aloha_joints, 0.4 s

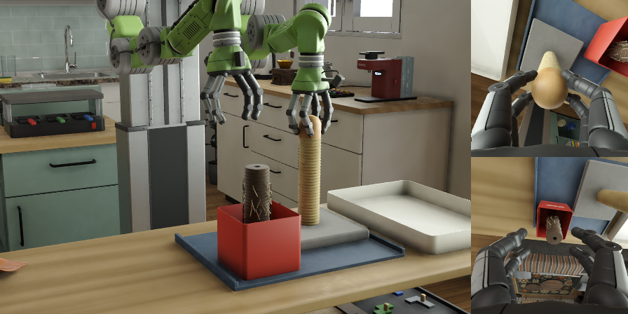R joints -4 22 67 28 126 141 35, 637 -155 336, 15 2 -99, -8 100 0, 69, tips 19 -43 147, 18 43 146, -18 42 146, -18 -43 147. L joints -13 19 81 2 134 128 -106, 590 85 278, 0 0 -100, 29 -96 0, 35, tips 21 25 145, 18 -26 147, -18 -25 146, -18 26 146. Torso joints 810. Base. Camera 1865 -860 556, -85 49 -22, 50 87 -1
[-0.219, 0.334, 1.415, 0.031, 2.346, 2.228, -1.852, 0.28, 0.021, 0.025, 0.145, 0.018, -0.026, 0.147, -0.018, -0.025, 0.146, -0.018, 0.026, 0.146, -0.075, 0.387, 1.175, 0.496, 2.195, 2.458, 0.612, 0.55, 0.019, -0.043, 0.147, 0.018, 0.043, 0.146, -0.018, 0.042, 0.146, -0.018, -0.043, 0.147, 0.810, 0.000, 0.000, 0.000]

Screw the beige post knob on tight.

[-0.219, 0.333, 1.397, 0.067, 2.329, 2.256, -1.887, 0.36, 0.020, 0.032, 0.145, 0.018, -0.033, 0.146, -0.018, -0.032, 0.145, -0.018, 0.032, 0.145, -0.075, 0.387, 1.176, 0.496, 2.195, 2.458, 0.611, 0.55, 0.019, -0.043, 0.147, 0.018, 0.043, 0.146, -0.018, 0.043, 0.146, -0.018, -0.043, 0.147, 0.810, 0.000, 0.000, 0.000]
